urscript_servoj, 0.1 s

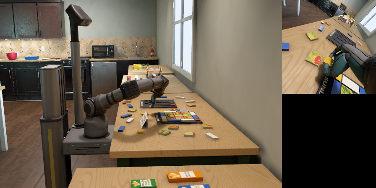R joints 43 65 93 103 -33 63 -34, 383 221 48, -25 0 -97, 2 100 -1, 12, tips 15 22 91, 14 57 92, 5 38 53. Torso joints 452. Base. Camera 252 -1536 476, 4 98 -19, 100 -4 -1
servoj([0.7586, 1.1276, 1.6225, 1.7892, -0.5713, 1.0976, -0.5864])
rq_move(216)
set_thumb([0.015, 0.022, 0.091])
set_index([0.014, 0.057, 0.092])
set_middle([0.005, 0.038, 0.053])
set_torso([0.452])
set_base([0.000, 0.000, 0.0000])

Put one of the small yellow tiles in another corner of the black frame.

servoj([0.5239, 1.0945, 1.5580, 1.7025, -0.5948, 0.9991, -0.4652])
rq_move(255)
set_thumb([0.015, 0.027, 0.089])
set_index([0.014, 0.053, 0.090])
set_middle([0.005, 0.037, 0.053])
set_base([0.000, 0.000, -0.0002])
